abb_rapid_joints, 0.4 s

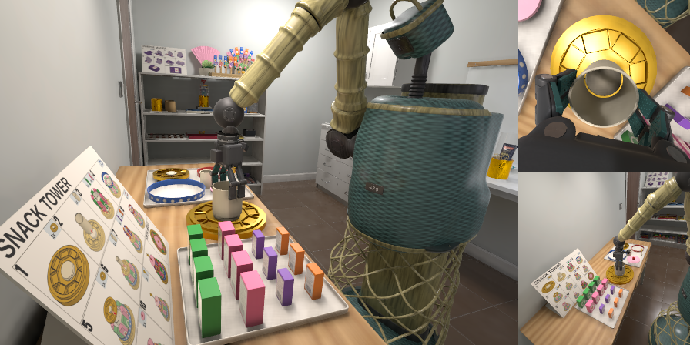R joints 157 -13 -12 124 27 -39 -28, 596 -245 101, 0 0 -100, 0 100 0, 92. Torso joints 465. Camera 1007 442 400, -58 -76 -29, -80 60 5
MoveAbsJ [157.1,-13.5,-11.7,123.9,27.4,-38.9,-27.9], vmax, fine, tool0;
g_MoveTo 92.0;
Set_torso [465.2];

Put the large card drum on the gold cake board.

MoveAbsJ [156.1,-13.0,-11.3,124.2,27.7,-37.3,-28.1], vmax, fine, tool0;
g_MoveTo 89.9;
